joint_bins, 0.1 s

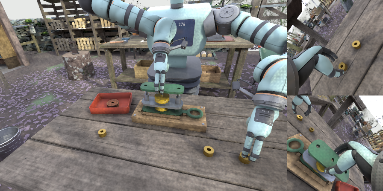R joints 115 40 -96 116 90 -89 135, 468 -2 137, 0 0 -100, 100 -1 0, 53, tips 13 6 105, 18 71 105, 4 72 105. L joints 59 60 -48 92 77 -67 46, 609 249 46, 0 0 -100, -96 29 0, 39, tips 13 -13 104, 18 -65 105, 3 -66 105. Torso joints 211. Base. Camera 932 79 377, -82 -27 -50, -28 96 -7

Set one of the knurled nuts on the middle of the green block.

127 129 128 129 125 129 130 123 128 128 128 128 128 128 128 128 128 127 126 128 126 126 130 127 125 128 128 128 128 128 128 128 128 128 128 128 128 128
